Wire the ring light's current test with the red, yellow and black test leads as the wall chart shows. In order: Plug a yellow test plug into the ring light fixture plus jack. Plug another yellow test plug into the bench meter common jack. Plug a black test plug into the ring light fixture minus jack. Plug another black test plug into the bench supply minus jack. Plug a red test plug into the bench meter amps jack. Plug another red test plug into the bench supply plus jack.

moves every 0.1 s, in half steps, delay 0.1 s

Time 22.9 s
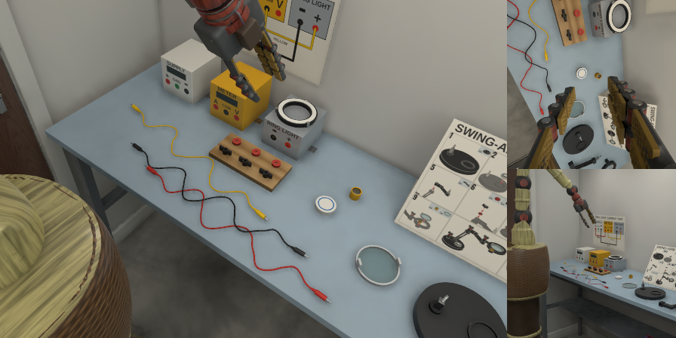C547 R511607404541586530559450563046e418480335

R499540498e503542503
R499546498e507546506
R499550498e510546507
R499550498e510546507
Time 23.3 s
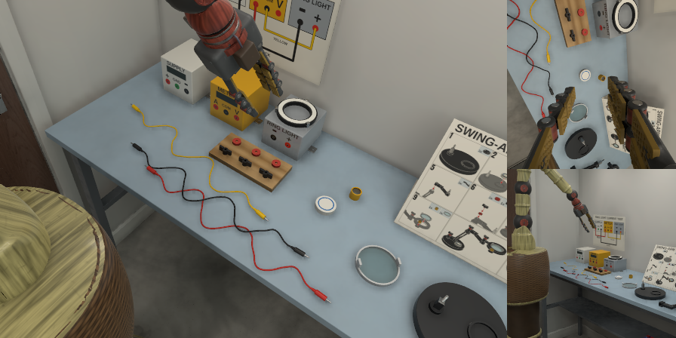C547 R511617404541586530559450563046e418489335

R499546498e507546506
R499542498e503544503
R499540496e503544503
R499540496e503544503
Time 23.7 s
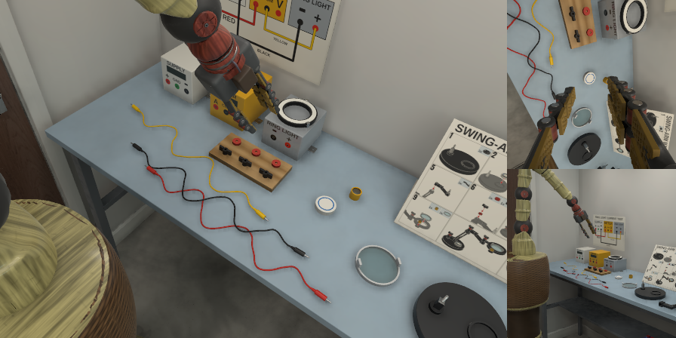C547 R511627404541586530559450563046e419498336

R499540498e503544503
R499542498e505544504
R499540498e503544503
R499540498e503544503
